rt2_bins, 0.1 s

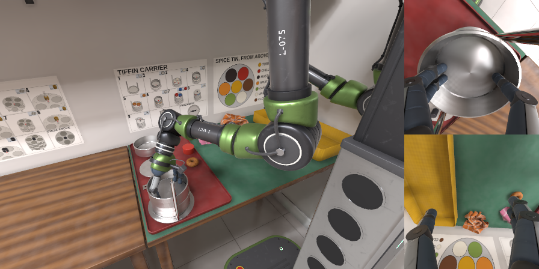R 417 -202 234, 18 0 -98, -17 99 -3, 126, tips 0 -75 146, 12 74 147, -12 74 147. L 263 403 81, 0 0 -100, -54 84 0, 82, tips 0 47 147, 12 -52 147, -12 -52 147. Base. Camera -228 466 570, 80 -33 -50, -40 -92 -4

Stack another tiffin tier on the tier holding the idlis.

0 128 128 128 128 128 128 0 128 128 128 128 128 128 128 128 128 128 128 128 128 128 128 76 128 107 133 128 147 133 128 147 133 128 128 128
